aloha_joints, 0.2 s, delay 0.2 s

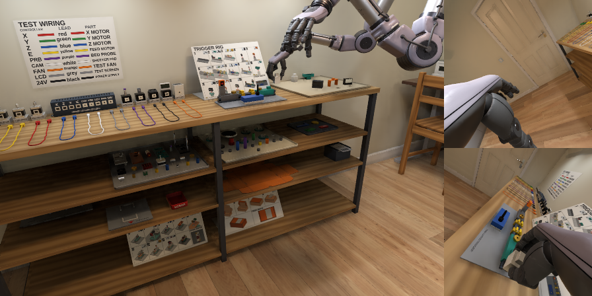R joints 13 6 90 21 -69 -24, 550 -270 949, 0 0 -100, 92 39 0, 24, tips 15 27 124, 22 66 125, 5 66 125, -12 43 56, -28 40 51. L joints 10 16 130 155 106 -144, 472 334 1141, 12 23 -97, -62 -74 -25, 96, tips 15 12 123, 26 -105 124, 5 -106 125, -16 -106 122, -40 -102 103. Torso joints 701. Base. Camera 511 1320 1236, 20 -90 -39, -98 -20 -5
[0.178, 0.286, 2.273, 2.703, 1.851, -2.505, 1.00, 0.015, 0.012, 0.123, 0.026, -0.105, 0.124, 0.005, -0.106, 0.125, -0.016, -0.106, 0.122, -0.040, -0.102, 0.103, 0.231, 0.107, 1.574, 0.358, -1.207, -0.415, 0.25, 0.015, 0.027, 0.124, 0.022, 0.066, 0.125, 0.005, 0.066, 0.125, -0.012, 0.043, 0.056, -0.028, 0.040, 0.051, 0.701, 0.000, 0.000, 0.000]

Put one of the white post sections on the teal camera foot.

[0.179, 0.287, 2.272, 2.706, 1.852, -2.505, 1.00, 0.015, 0.012, 0.123, 0.026, -0.105, 0.124, 0.005, -0.106, 0.125, -0.016, -0.106, 0.122, -0.040, -0.102, 0.103, 0.381, 0.099, 1.361, 0.454, -1.197, -0.609, 0.10, 0.018, 0.055, 0.113, 0.021, 0.051, 0.120, 0.005, 0.053, 0.120, -0.012, 0.042, 0.056, -0.027, 0.040, 0.051, 0.701, 0.000, 0.000, 0.000]
